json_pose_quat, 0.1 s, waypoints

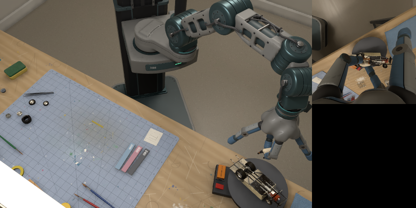R 689 225 954, 19 -8 -98, 87 -45 21, 14, tips 0 -16 157, 117 0 145, 0 17 158, -111 0 148. Camera 1000 -190 1758, -56 13 -82, 22 97 0
{"arm": {"position": [0.689, 0.225, 0.954], "rotation": [0.086, 0.851, 0.515, 0.061], "gripper": 0.014, "thumb": [0.000, -0.016, 0.157], "index": [0.117, 0.000, 0.145], "middle": [0.000, 0.017, 0.158], "ring": [-0.111, 0.000, 0.148]}}

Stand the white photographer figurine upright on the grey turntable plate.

{"arm": {"position": [0.688, 0.226, 0.920], "rotation": [0.087, 0.849, 0.518, 0.058], "gripper": 0.001, "thumb": [0.000, -0.014, 0.157], "middle": [0.000, 0.013, 0.156], "ring": [-0.112, 0.000, 0.147]}}
